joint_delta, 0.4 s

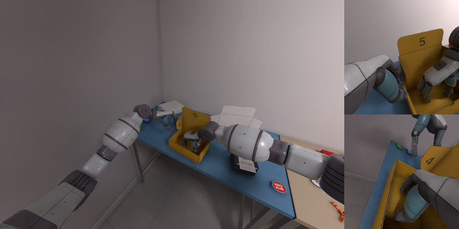R joints 84 29 -92 89 67 -42 11, 722 55 903, 1 0 -100, 58 81 0, 62, tips 21 17 153, 30 99 154, 6 99 155. L joints 45 32 -19 92 67 -62 -3, 781 183 1024, 6 -46 -89, -87 41 -27, 27, tips 21 -34 153, 29 -81 154, 6 -83 155. Torso joints 546. Base. Head 15 33. Camera 142 23 1546, 81 22 -54, 26 -97 0

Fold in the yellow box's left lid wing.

R495499498497494505500502t500500500i500503500m500500500 L496468518484545511518500t500500500i500501500m500500500 B500500500
